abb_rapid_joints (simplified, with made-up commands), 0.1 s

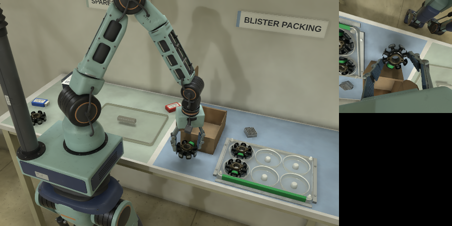R joints 33 27 -26 128 38 32 -119, 268 -289 84, 11 7 -99, -50 87 0, 86. Torso joints 420. Base. Camera -660 -565 897, 77 29 -56, 36 -93 1
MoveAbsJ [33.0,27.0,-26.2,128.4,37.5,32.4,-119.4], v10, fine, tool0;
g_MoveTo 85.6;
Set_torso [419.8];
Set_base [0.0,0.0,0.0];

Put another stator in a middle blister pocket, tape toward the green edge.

MoveAbsJ [33.9,27.7,-27.3,126.1,37.0,34.2,-117.7], v100, fine, tool0;
g_MoveTo 75.9;
Set_base [-0.1,0.0,0.0];
